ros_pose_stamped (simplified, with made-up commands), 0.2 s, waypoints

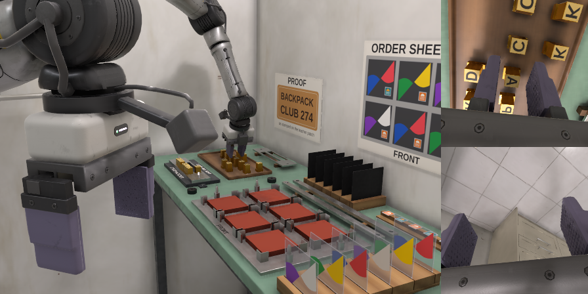R 410 -485 1169, 0 0 -100, 0 -100 0, 94. L 171 594 936, -23 26 -94, 74 67 0, 32. Base. Camera 626 -766 1326, -34 91 -25, 94 35 -2
right_pose: {position: {x: 0.4097, y: -0.4853, z: 1.1695}, orientation: {x: 1.000, y: 0.000, z: 0.000, w: 0.000}}
right_gripper: {position: 0.0940}
left_pose: {position: {x: 0.1710, y: 0.5939, z: 0.9364}, orientation: {x: -0.400, y: -0.900, z: -0.072, w: 0.160}}
left_gripper: {position: 0.0319}
base: {forward: 0.0000, left: 0.0000, turn_left: 0.000}

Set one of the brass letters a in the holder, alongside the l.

right_pose: {position: {x: 0.4099, y: -0.4852, z: 1.1697}, orientation: {x: 1.000, y: 0.000, z: 0.000, w: 0.000}}
left_pose: {position: {x: 0.1709, y: 0.5943, z: 0.9247}, orientation: {x: -0.394, y: -0.902, z: -0.070, w: 0.159}}
